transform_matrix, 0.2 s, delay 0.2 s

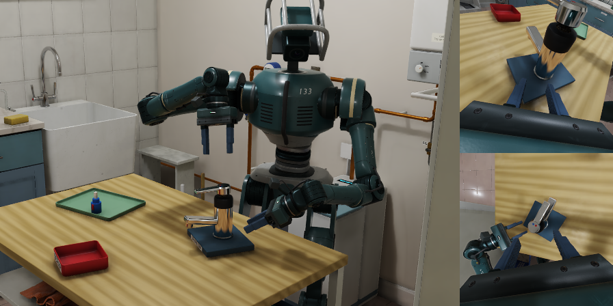R 478 -133 277, 30 13 -94, -18 -97 -19, 66. L 520 -20 73, 4 -84 -55, -100 -6 1, 40. Base. Camera 2095 343 753, -93 -25 -28, -27 96 2
right matrix: 0.936 -0.179 0.304 0.478 -0.226 -0.966 0.128 -0.133 0.270 -0.189 -0.944 0.277; gripper: 0.066
left matrix: 0.041 -0.998 0.045 0.520 -0.544 -0.060 -0.837 -0.020 0.838 0.010 -0.545 0.073; gripper: 0.040
base: 0.000 0.000 0.000

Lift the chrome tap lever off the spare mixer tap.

right matrix: 0.842 -0.398 0.363 0.491 -0.387 -0.916 -0.106 -0.126 0.375 -0.051 -0.926 0.264
left matrix: 0.040 -0.998 0.045 0.520 -0.543 -0.060 -0.838 -0.020 0.839 0.009 -0.544 0.074
